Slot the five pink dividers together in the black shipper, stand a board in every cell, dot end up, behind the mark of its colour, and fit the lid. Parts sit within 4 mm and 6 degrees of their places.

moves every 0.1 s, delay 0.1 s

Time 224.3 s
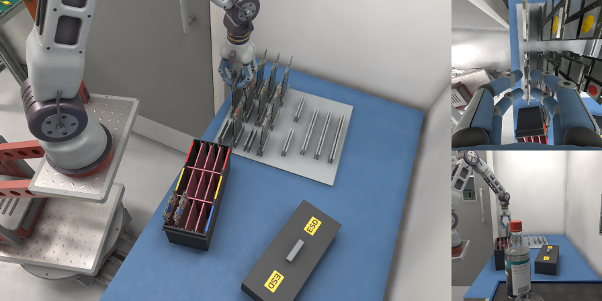C557 R508691440500600499593500462011t518486647i518514646m482514647r482486647e445564409

Rt500506500i500495500m500494500r500506500
Rt500501499i500495500m500499499r500506499
R500499500t500506497i500493497m500492496r500508496
R500493500t500511494i500486493m500484492r500514492
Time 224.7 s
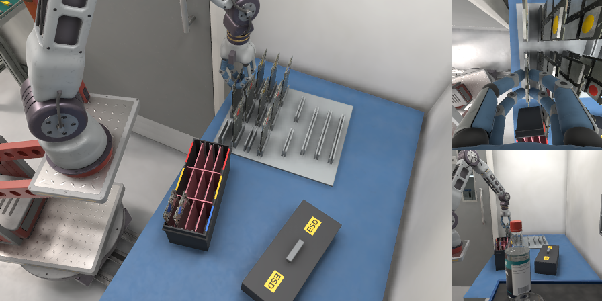C557 R508691440500600499593500462003t518491647i518510647m482511647r482492648e445564410

R500485500t500515493i500480489m500478489r500520489
R500474500
R499467498m500480490
R498460491
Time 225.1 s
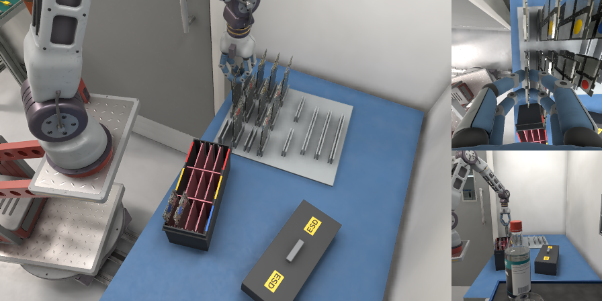C557 R508684440500600499593500462000t518493646i518509646m482509646r482492646e442562408

R495458481
R491461468500499501500
R488468458
R487477450500499501500
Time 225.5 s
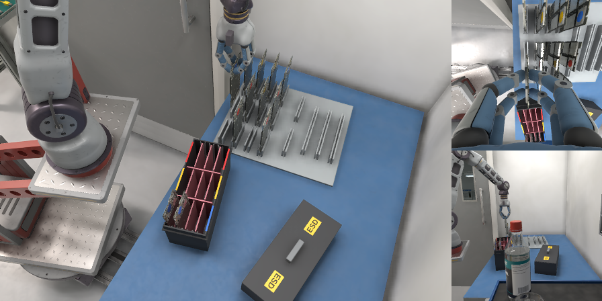C557 R505668431499600500593500463000t518493646i518509646m482509646r482492646e432557401

R486482447500499500500
R486486446500499500500
R486487446
R486488445499499501500
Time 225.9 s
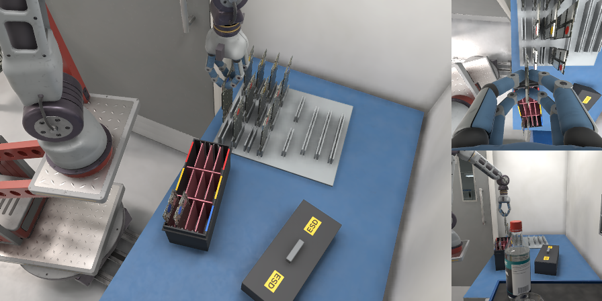C557 R500661410499600501593501464000t518493646i518509646m482509646r482492646e419553392

R486487445499498501500
R486487445
R486487446
R486488446500499501500
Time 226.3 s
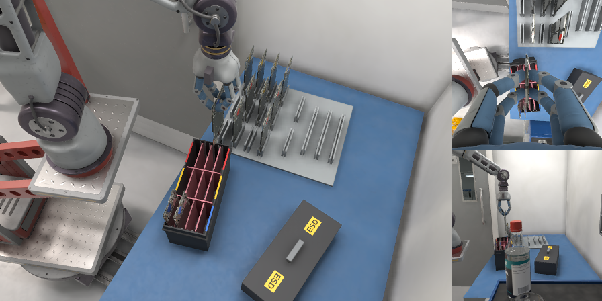C557 R494656387499600501594502466000t518493646i518509646m482509646r482492646e410552388

R486488445500498501500
R486487445
R486486445499499500500
R487487445
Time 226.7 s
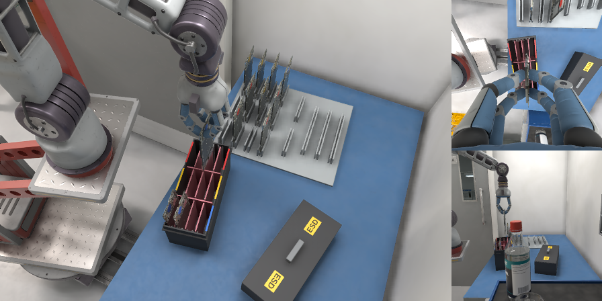C557 R488651365498600502595503468000t518493646i518509646m482509646r482492646e404552386

R487488446499499501500
R488491450
R489495456
R492501467499499500500
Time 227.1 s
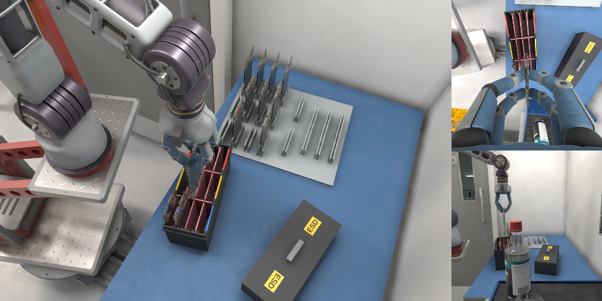C557 R482646345498600502595503469000t518493646i518509646m482509646r482492646e404552385

R495506479
R498508491
R500506497
R501503500
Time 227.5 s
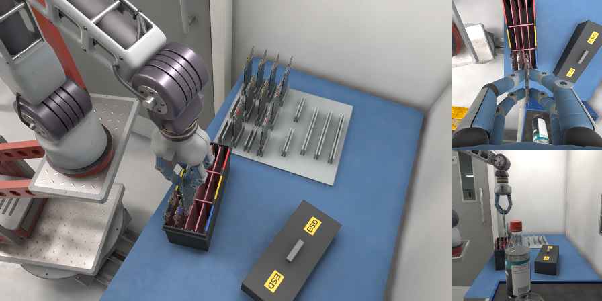C557 R480649337498600502595503469000t518493646i518509646m482509646r482492646e407552383

R501502500
hold
hold
hold
R500508500
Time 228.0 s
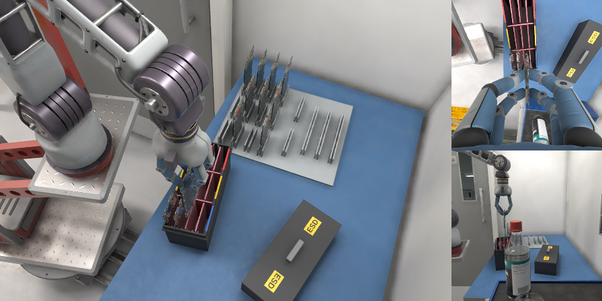C557 R481649337498600501595503469000t518493646i518509646m482509646r482492646e407552383

R500517500
R501529500501500501500
R501534500
R501535500
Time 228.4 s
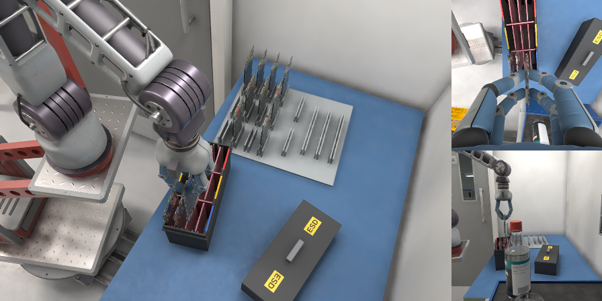C557 R481657337497600502595504469000t518493646i518509646m482509646r482492646e410552381

R499532500
R500535500
R500540500
R500544500
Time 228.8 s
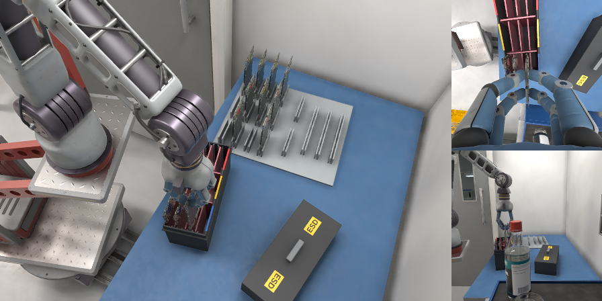C557 R481672337497600502595504469000t518493646i518509646m482509646r482492646e416553377

R500545500i500480489m500481491r500519491
R501539500
R501530500
R500518500
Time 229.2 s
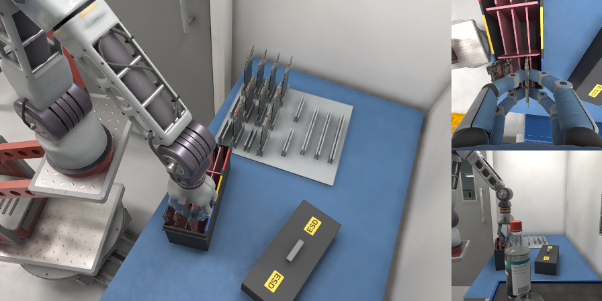C557 R481689337496600502595504469000t518493646i518509646m482509646r482492646e427556371

R500511500500500501500
hold
hold
hold
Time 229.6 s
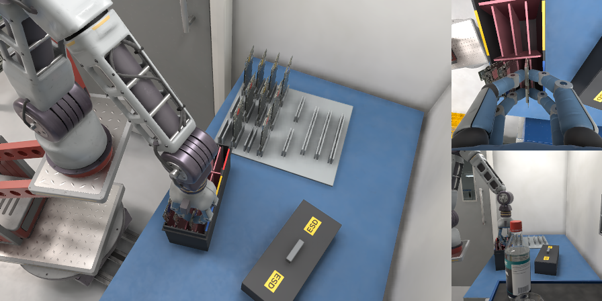C557 R481692337496600502595505469000t518493646i518509646m482509646r482492646e431558368

Rt500510495i500485492m500485493r500514493
R500501499t500503499i500495498m500495498r500505498
Rt500499500i500501500m500501500r500499500
hold
R501501500t500499500m500501500r500499500
R501500500t500499500i500501500
R500496500t500497500i500502500m500502500r500498500
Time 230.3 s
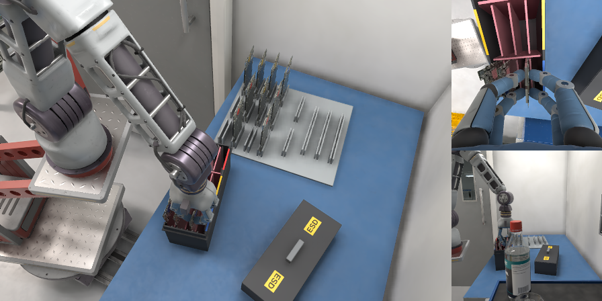C557 R481693337496600502595505469004t518491647i518511646m482511647r482490647e431558368

R499491500i500503500m500503500r500497500
R496488501i500502500m500502500r500498500
R493487502i500501500m500501500r500498500
R493485502i500499500
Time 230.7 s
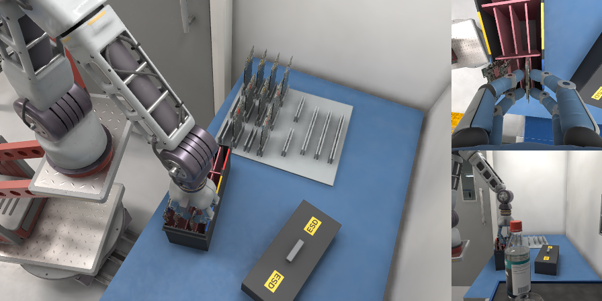C557 R481690337496600502595505469009t518488647i518513646m482513647r482488647e429557370

R498481502i500499500
R503476505
R507473512
R515477526t500499500
